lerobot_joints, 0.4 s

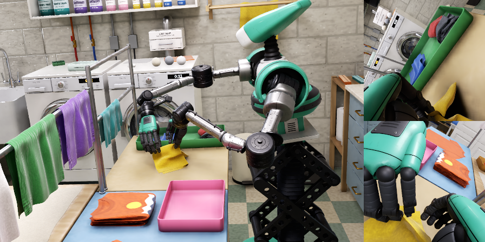R joints 94 3 -97 48 130 -64 -50, 533 122 76, -21 5 -98, 4 100 4, 52, tips 15 13 124, 21 80 125, 4 80 126, -12 80 122, -27 83 109. L joints 36 53 -29 117 89 -67 -60, 456 125 88, 34 -16 -93, 9 99 -14, 0, tips 16 -34 126, 23 -49 125, 4 -49 126, -13 -47 122, -28 -49 109. Torso joints 255. Base. Camera 330 1751 675, 6 -96 -29, -100 -4 -8
{"right_j1.pos": 93.9, "right_j2.pos": 2.6, "right_j3.pos": -96.6, "right_j4.pos": 48.2, "right_j5.pos": 130.3, "right_j6.pos": -63.8, "right_j7.pos": -49.7, "right_grip.pos": 54, "right_thumb_x.pos": 15.1, "right_thumb_y.pos": 13.4, "right_thumb_z.pos": 124.2, "right_index_x.pos": 21.1, "right_index_y.pos": 80.3, "right_index_z.pos": 125.1, "right_middle_x.pos": 4.1, "right_middle_y.pos": 79.8, "right_middle_z.pos": 125.5, "right_ring_x.pos": -12.2, "right_ring_y.pos": 80.2, "right_ring_z.pos": 122.0, "right_little_x.pos": -27.5, "right_little_y.pos": 82.8, "right_little_z.pos": 109.2, "left_j1.pos": 36.4, "left_j2.pos": 52.6, "left_j3.pos": -28.8, "left_j4.pos": 117.1, "left_j5.pos": 88.9, "left_j6.pos": -67.4, "left_j7.pos": -60.3, "left_grip.pos": 0, "left_thumb_x.pos": 15.9, "left_thumb_y.pos": -34.2, "left_thumb_z.pos": 125.5, "left_index_x.pos": 22.5, "left_index_y.pos": -48.7, "left_index_z.pos": 125.2, "left_middle_x.pos": 4.4, "left_middle_y.pos": -48.7, "left_middle_z.pos": 126.4, "left_ring_x.pos": -12.5, "left_ring_y.pos": -46.9, "left_ring_z.pos": 121.9, "left_little_x.pos": -28.0, "left_little_y.pos": -48.6, "left_little_z.pos": 109.2, "t1.pos": 254.7, "forward.pos": 0.0, "left.pos": 0.0, "turn_left.pos": 0.0}

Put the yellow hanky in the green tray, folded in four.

{"right_j1.pos": 91.2, "right_j2.pos": 3.5, "right_j3.pos": -97.0, "right_j4.pos": 50.3, "right_j5.pos": 128.6, "right_j6.pos": -61.2, "right_j7.pos": -49.9, "right_grip.pos": 54, "right_thumb_x.pos": 15.2, "right_thumb_y.pos": 13.2, "right_thumb_z.pos": 124.2, "right_index_x.pos": 21.0, "right_index_y.pos": 80.5, "right_index_z.pos": 125.1, "right_middle_x.pos": 4.1, "right_middle_y.pos": 79.9, "right_middle_z.pos": 125.5, "right_ring_x.pos": -12.2, "right_ring_y.pos": 80.4, "right_ring_z.pos": 122.0, "right_little_x.pos": -27.3, "right_little_y.pos": 82.4, "right_little_z.pos": 109.2, "left_j1.pos": 35.8, "left_j2.pos": 52.9, "left_j3.pos": -28.4, "left_j4.pos": 116.9, "left_j5.pos": 90.0, "left_j6.pos": -66.6, "left_j7.pos": -61.1, "left_grip.pos": 0, "left_thumb_x.pos": 17.3, "left_thumb_y.pos": -61.8, "left_thumb_z.pos": 114.5, "left_index_x.pos": 19.9, "left_index_y.pos": -37.3, "left_index_z.pos": 120.6, "left_middle_x.pos": 4.6, "left_middle_y.pos": -40.1, "left_middle_z.pos": 122.0, "left_ring_x.pos": -12.5, "left_ring_y.pos": -46.7, "left_ring_z.pos": 121.8, "left_little_x.pos": -27.9, "left_little_y.pos": -48.5, "left_little_z.pos": 109.2, "t1.pos": 255.2, "forward.pos": -0.1, "left.pos": 0.1, "turn_left.pos": 0.0}
